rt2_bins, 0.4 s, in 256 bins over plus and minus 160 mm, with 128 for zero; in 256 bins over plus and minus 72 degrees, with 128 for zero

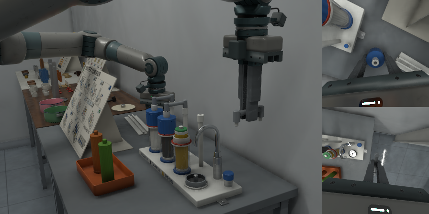R 753 -219 253, 0 0 -100, 30 -95 0, 10. L 624 319 26, 0 0 -100, -76 66 0, 57. Base. Camera 476 -868 468, 13 95 -27, 99 -15 -4

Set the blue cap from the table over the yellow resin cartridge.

0 128 128 128 128 128 128 255 128 128 143 128 128 128 161 128 128 128
